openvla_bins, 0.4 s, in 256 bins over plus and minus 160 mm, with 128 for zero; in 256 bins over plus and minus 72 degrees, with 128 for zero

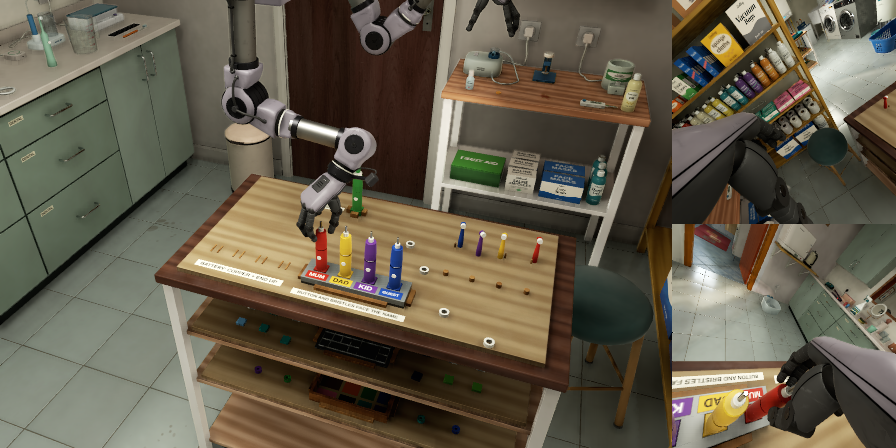R -33 19 1364, 1 82 57, -87 29 -40, 33, tips 15 23 124, 23 71 125, 5 70 125, -12 41 60, -27 38 54. L 431 -542 1615, 0 82 58, -94 -20 28, 96, tips 15 12 123, 26 -105 124, 5 -106 125, -16 -106 122, -40 -102 103. Base. Camera 953, 0 -82 -58

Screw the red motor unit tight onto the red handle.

128 128 128 128 63 83 88 128 128 128 128 128 128 128 128 128 128 128 131 128 127 131 128 128 128 128 128 128 255 128 128 128 128 128 128 128 128 128 128 128 128 128 128 128 128 128 128
